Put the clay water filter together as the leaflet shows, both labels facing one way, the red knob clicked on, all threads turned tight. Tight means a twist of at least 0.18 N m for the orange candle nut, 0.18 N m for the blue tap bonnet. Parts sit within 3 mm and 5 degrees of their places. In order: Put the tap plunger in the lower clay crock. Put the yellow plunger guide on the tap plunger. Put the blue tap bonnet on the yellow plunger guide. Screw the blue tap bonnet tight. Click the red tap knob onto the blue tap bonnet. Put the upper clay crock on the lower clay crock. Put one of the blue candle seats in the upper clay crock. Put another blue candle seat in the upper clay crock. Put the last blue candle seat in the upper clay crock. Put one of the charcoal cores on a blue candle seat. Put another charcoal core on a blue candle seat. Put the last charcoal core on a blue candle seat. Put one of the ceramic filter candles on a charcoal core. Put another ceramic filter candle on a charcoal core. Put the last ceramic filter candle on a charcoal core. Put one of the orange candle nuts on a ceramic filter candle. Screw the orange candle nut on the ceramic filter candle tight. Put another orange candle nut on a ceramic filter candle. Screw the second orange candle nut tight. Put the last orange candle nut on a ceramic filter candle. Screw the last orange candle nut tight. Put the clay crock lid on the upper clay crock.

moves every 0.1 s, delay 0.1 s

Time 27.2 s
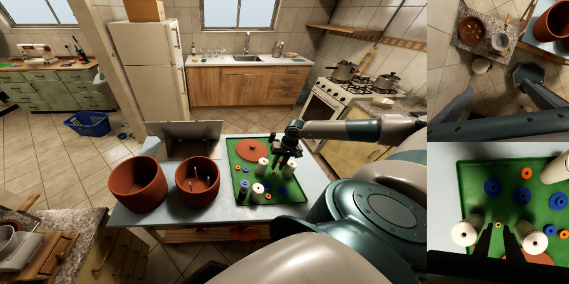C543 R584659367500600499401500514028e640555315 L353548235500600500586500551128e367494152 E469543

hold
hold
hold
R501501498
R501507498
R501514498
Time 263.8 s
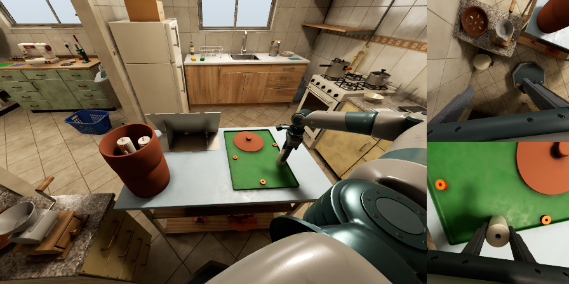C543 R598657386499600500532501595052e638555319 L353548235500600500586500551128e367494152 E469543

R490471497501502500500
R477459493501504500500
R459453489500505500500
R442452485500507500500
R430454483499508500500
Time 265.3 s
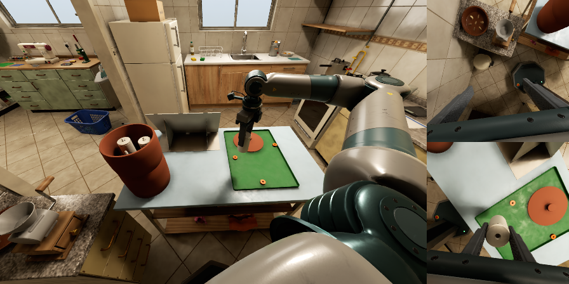C543 R530610370500600500563500578052e611544348 L353548235500600500586500551128e368494152 E469543

R423457480500514500500e429466534
R423456480500514500500
R423456480500514500500
R423457480500514501500
R423457481500514501500
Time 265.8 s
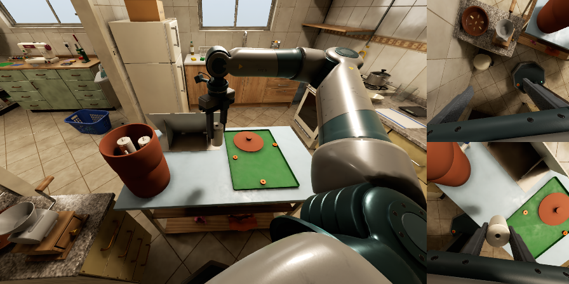C543 R498592363501600500578499563052e582530362 L353548235500600500586500551128e368494152 E469543

R424457481500514501500e422465505
R424458481500513501500e421463498
R422460480500513501500e420467493
R420465480500512501500e418473489
R418472479501511501500e416477484
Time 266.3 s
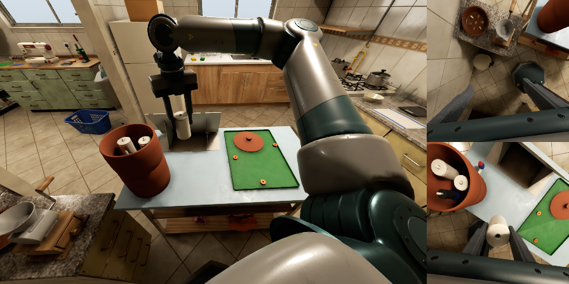C543 R465575355501600499588500547052e549515364 L353548235500600500586500551128e368494152 E469543

R417479479501511501500
R416485479501510501500
R415490479500509501500
R424506482501508501500
R441528486501506501500
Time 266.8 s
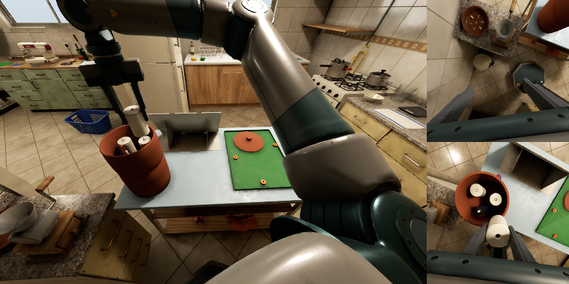C543 R430566347501600499595499532052e514508355 L353548235500600500586500551128e369494152 E469543

R463543491501505501500
R483544496
R496533500
R502518501
hold
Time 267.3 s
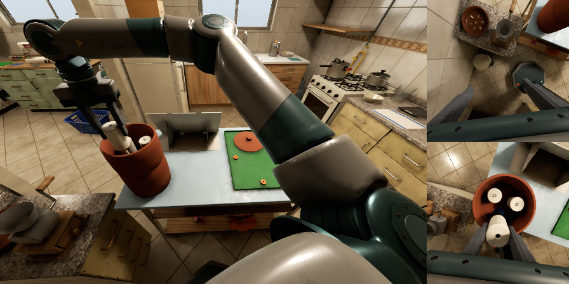C543 R414580343501600500597499526052e499515352 L354548235500600500586500551128e369494152 E469543

hold
R501500499
hold
hold
hold
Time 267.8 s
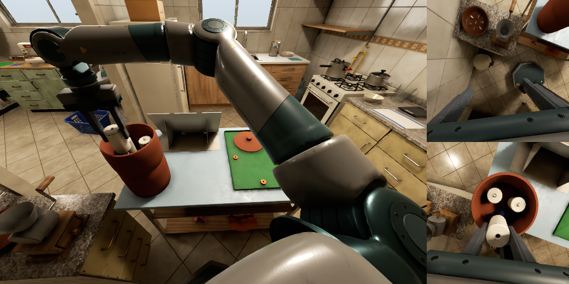C543 R413582343500600500597500526052e499516352 L354548235500600500586500551128e369494152 E469543

R504498500
R505499500
hold
hold
R502499500
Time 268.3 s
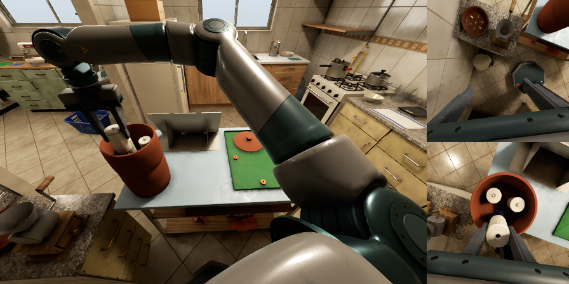C543 R414582344500600500597500526052e499516352 L354548235500600500586500551128e369494152 E469543

hold
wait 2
R502507499
R502515499
R502521500
R501520500
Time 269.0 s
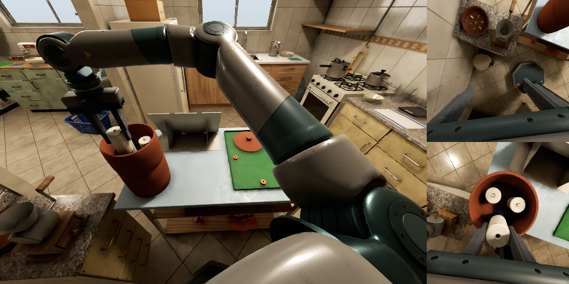C543 R414585344500600500597500526052e499517353 L354548235500600500586500551128e369494152 E469543

R501514500
hold
R502501499
hold
hold
hold
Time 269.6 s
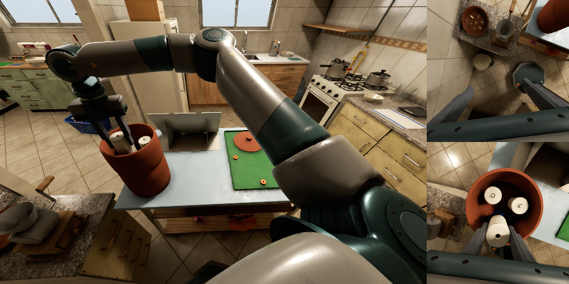C543 R414590344500600500597500526052e499520354 L354548235500600500586500551128e369494152 E469543

hold
hold
R501498499
R501498498
hold
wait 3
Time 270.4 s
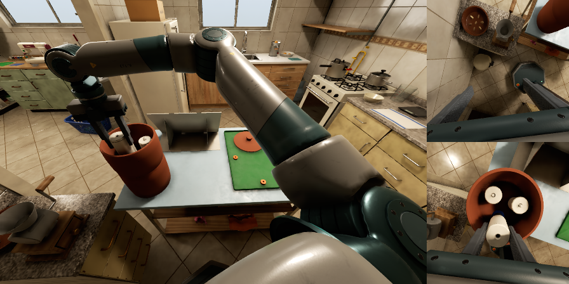C543 R414590343500600500597500526052e499520354 L354548235500600500586500551128e369494152 E469543

R502500500
hold
R502502500
R501504500
R501506500
R501506499
R502504499
